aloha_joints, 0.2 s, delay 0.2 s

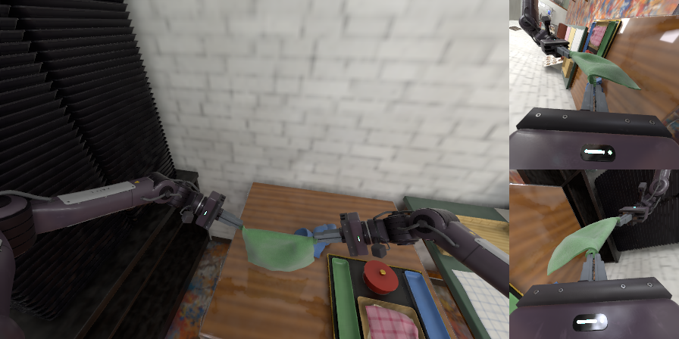R joints 58 49 -68 81 -52 38 141, 540 -92 925, 0 90 -44, 31 41 85, 2. L joints 80 57 -102 83 -30 52 152, 538 157 928, 0 -90 -44, -31 42 -86, 2. Torso joints 720. Base. Head 12 36. Camera 142 19 1446, 79 17 -59, 21 -98 0
[1.393, 1.000, -1.782, 1.441, -0.522, 0.907, 2.649, 0.02, 1.020, 0.851, -1.193, 1.411, -0.910, 0.656, 2.463, 0.02, 0.720, 0.000, 0.000, 0.000, 0.211, 0.629]

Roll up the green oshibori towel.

[1.383, 0.983, -1.818, 1.417, -0.475, 0.912, 2.652, 0.03, 1.008, 0.837, -1.210, 1.382, -0.897, 0.661, 2.439, 0.03, 0.735, 0.000, 0.000, 0.000, 0.210, 0.629]
